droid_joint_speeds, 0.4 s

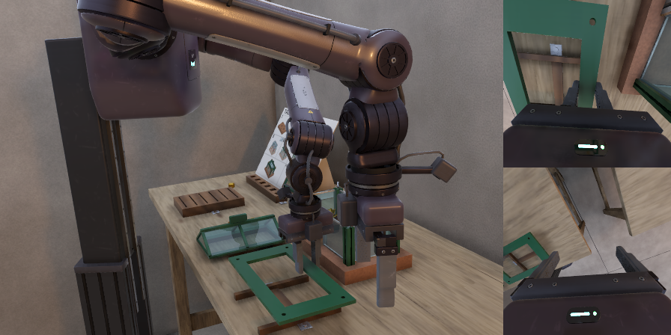R joints 110 75 -128 98 -71 2 109, 427 -441 1072, 0 0 -100, 4 -100 0, 110. L joints 70 -6 -116 74 -62 -14 106, 358 -82 902, 0 1 -100, 91 41 1, 30. Torso joints 930. Base. Camera 308 -1023 1391, -6 96 -27, 100 4 -7

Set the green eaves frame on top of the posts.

[0.00, 0.00, 0.00, 0.00, 0.00, 0.00, -0.01, 0.00, 0.49, 0.67, 0.19, 0.79, -0.23, 0.16, 0.05, 1.00, 0.000, 0.000, 0.000, 0.000]
